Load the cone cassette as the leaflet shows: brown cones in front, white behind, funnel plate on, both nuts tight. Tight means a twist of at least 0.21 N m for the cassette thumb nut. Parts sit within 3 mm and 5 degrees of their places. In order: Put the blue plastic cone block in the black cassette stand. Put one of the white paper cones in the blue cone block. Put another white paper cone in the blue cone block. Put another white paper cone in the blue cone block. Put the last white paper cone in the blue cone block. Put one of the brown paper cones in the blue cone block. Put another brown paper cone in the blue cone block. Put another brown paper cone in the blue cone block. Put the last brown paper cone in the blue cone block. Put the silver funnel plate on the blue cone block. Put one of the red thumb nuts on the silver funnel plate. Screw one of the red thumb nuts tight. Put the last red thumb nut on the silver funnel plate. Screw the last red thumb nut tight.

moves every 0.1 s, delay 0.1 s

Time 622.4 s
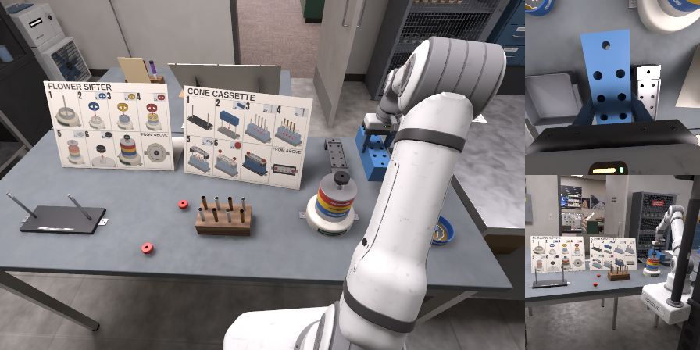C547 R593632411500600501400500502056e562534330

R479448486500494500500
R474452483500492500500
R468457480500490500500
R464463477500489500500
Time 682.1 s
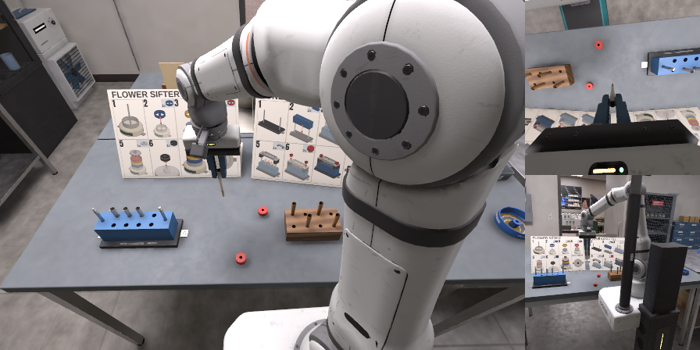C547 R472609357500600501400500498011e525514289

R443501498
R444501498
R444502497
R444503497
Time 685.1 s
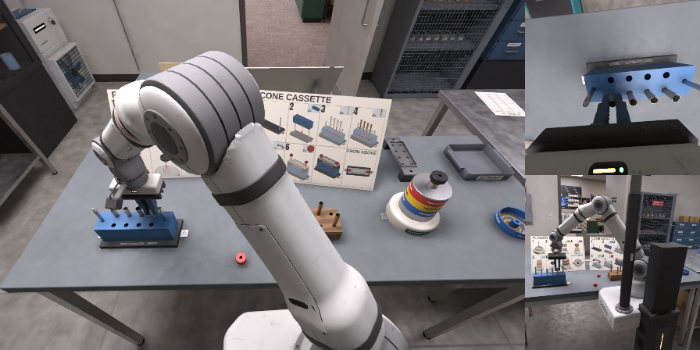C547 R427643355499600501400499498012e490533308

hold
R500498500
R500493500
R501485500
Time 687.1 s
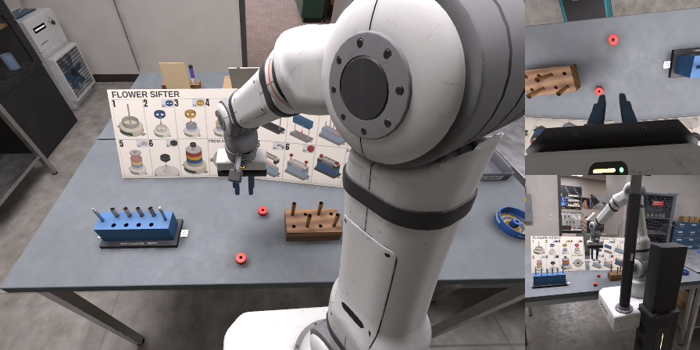C547 R501626360499600501400499498024e531514290

R555501503
R552504503
R542514503
R529524503
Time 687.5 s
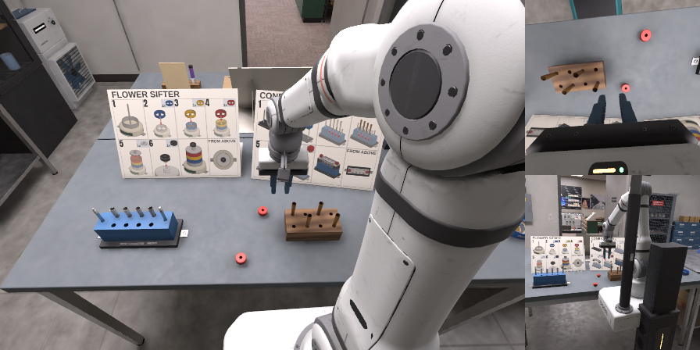C547 R520627361499600501400499498024e536513288

R515525502
R506519501
R502510500
hold
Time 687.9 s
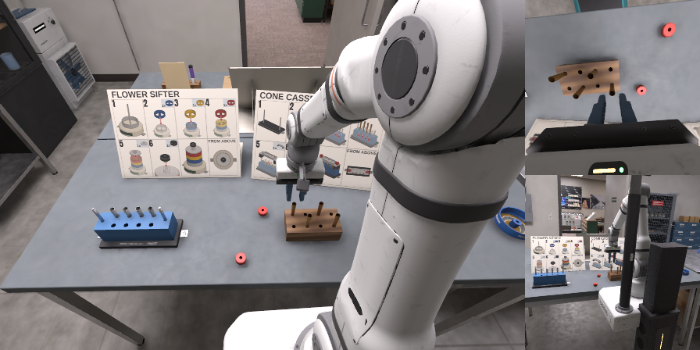C547 R526636361500600501400500498024e536514294

hold
hold
R499503500
R499508500
R500515500
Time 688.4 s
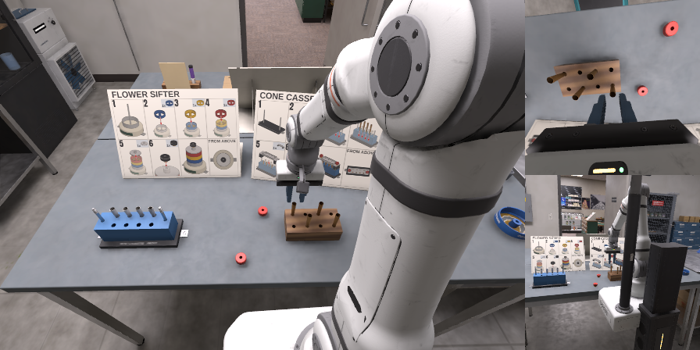C547 R526638361500600501400500498024e536515295

R500519500
R500517500
R500512500
R500506499
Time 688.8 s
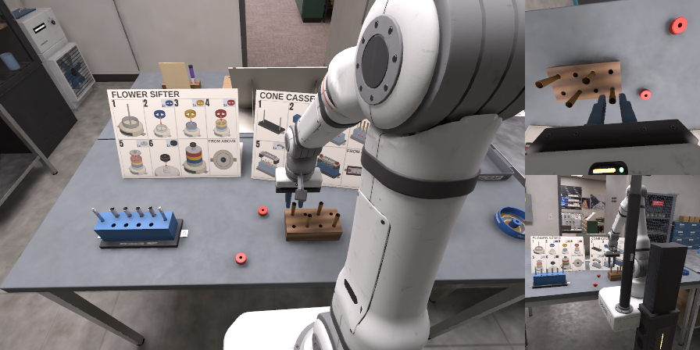C547 R526645361500600501400500498024e535516301

hold
hold
R500499500500500500485
hold
R500500500
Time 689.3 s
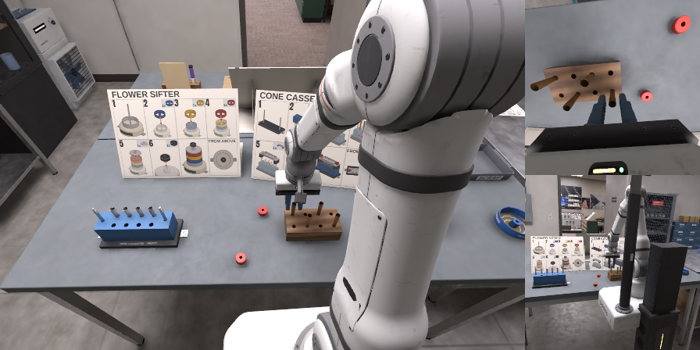C547 R526645361500600501400500498019e535516301

hold
hold
hold
R500494500
R500485500
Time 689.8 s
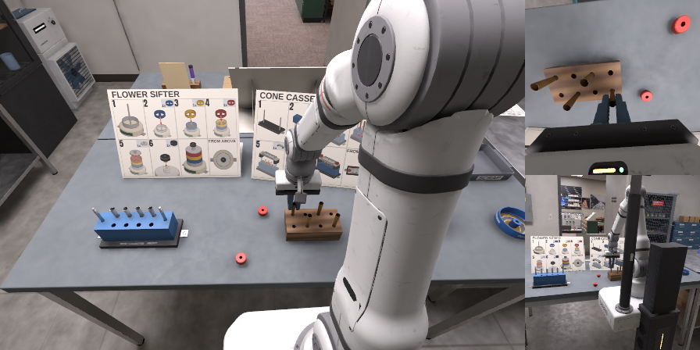C547 R526645361500600501400500498011e535516300

R500472500
R500462500
R498463499
R493471498
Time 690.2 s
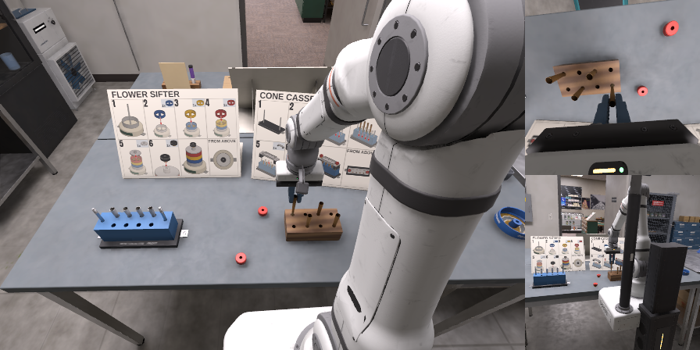C547 R526633361500600502400500498011e537513290

R481483494
R468491491
R457495487
R451495485
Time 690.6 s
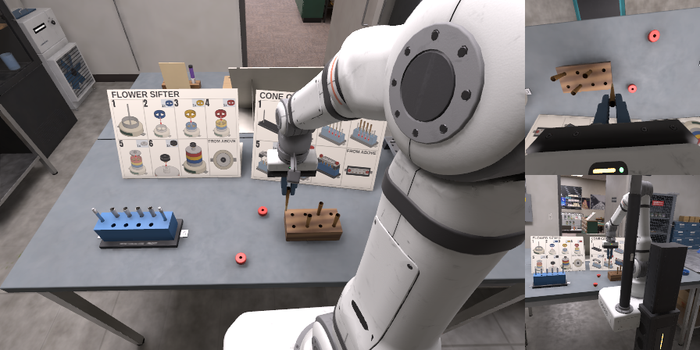C547 R516626358500600501400500498011e535513285

R448496484
R448496485
R448497486
R447496487
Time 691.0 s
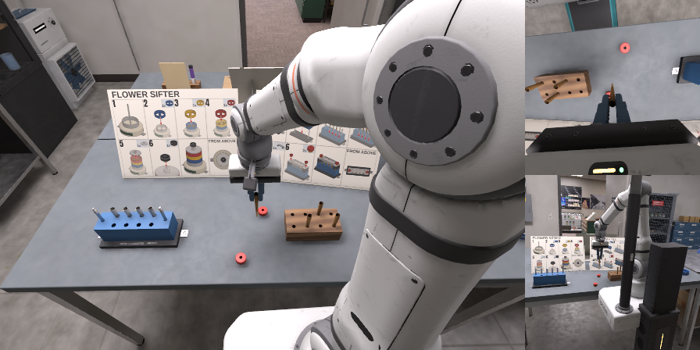C547 R495624351500600501400500498011e531513285

R446496489
R446496491
R446497493
R445497495
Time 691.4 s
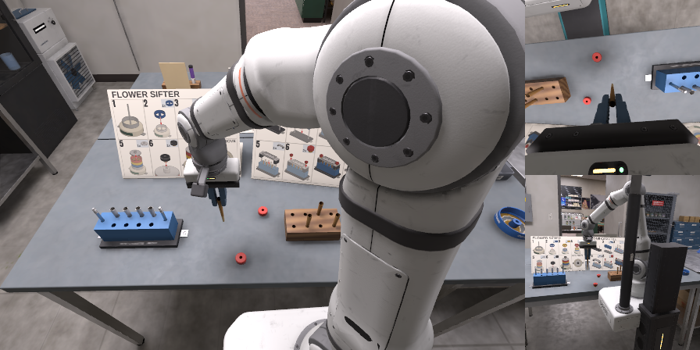C547 R472622347500600501400500498011e523514288

R445497496
R445497498
R445497500
R445497501
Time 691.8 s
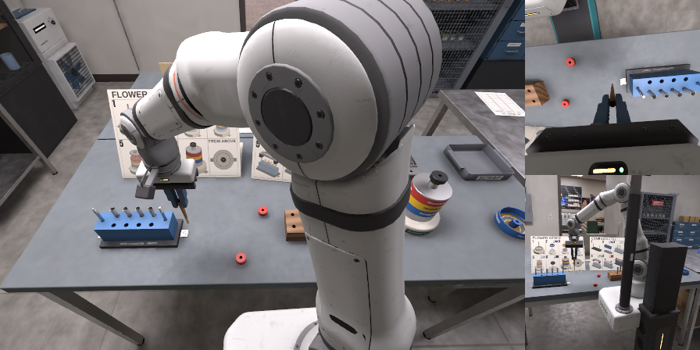C547 R446621345500600501400500498011e510519294

R446497502
R446497502
R446497503
R446497503
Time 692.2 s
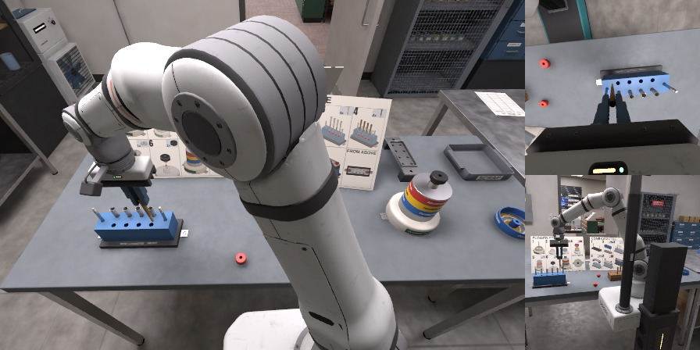C547 R426619346500600501400500498011e496526299

R449497503
R454498502
R467503501
R481509501
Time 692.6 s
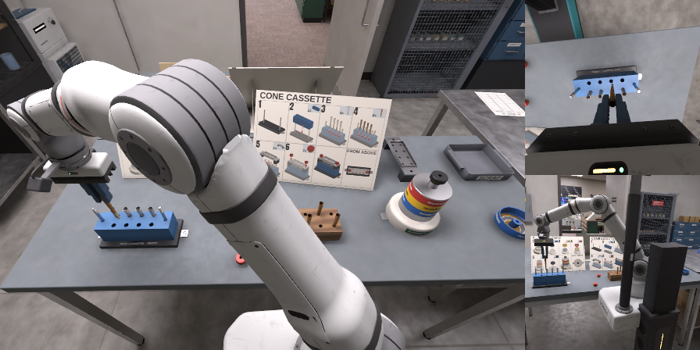C547 R404619347500600501400500498011e483536303

R492513501
R498514500
R500510499
hold
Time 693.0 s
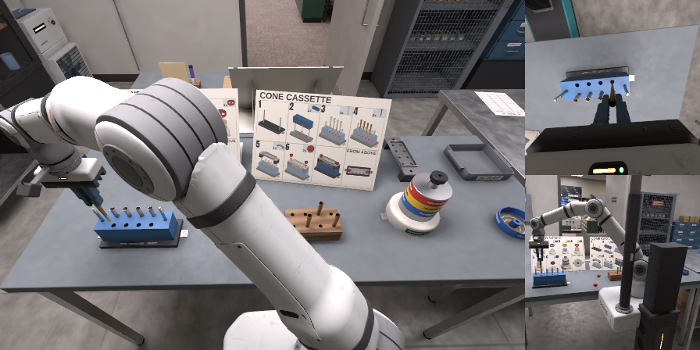C547 R402624347499600501400500498011e480538304

hold
hold
R500504500
R500508500
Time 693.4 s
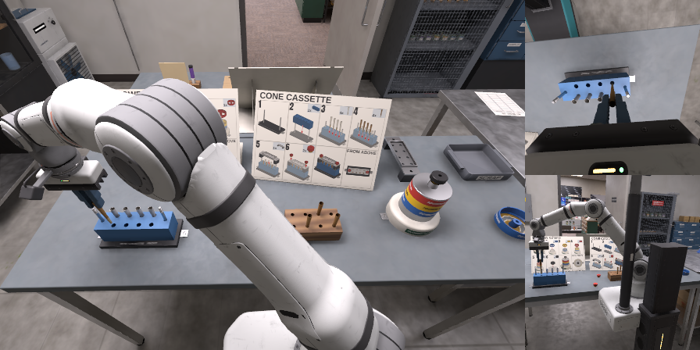C547 R402625347499600501400499498011e480538304

R500512500
R500514500
R500519500
R501524500
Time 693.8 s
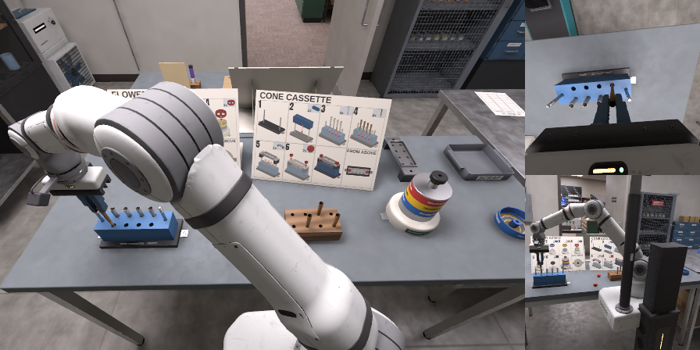C547 R402632347499600501400499498011e479540305

R501528500
R500526500
R500520500
R500513500
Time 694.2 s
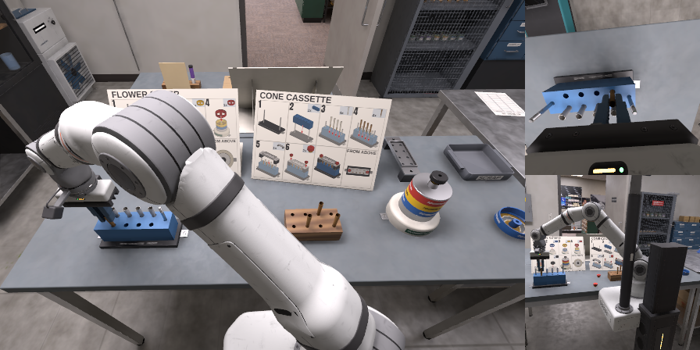C547 R402641347499600501400499498011e476543306

R500506500
hold
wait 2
R500499500500499500513
hold
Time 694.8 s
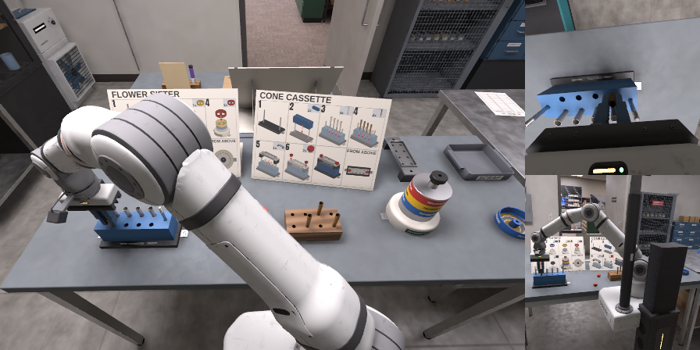C547 R402643347499600501400499497011e475543306

R500499500500500500500
R500500500
hold
hold
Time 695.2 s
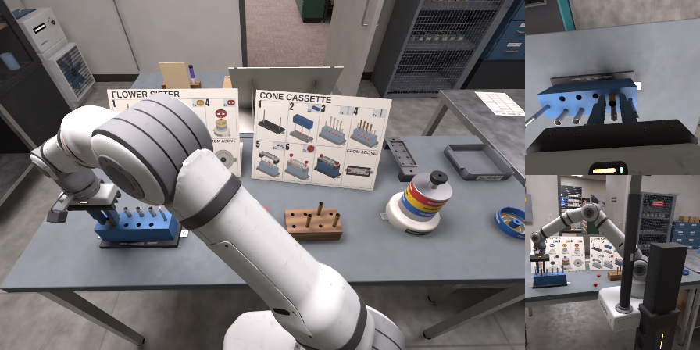C547 R402643347499600501400499497024e475543306

R500496500
R500490500
R502479500
R505468500
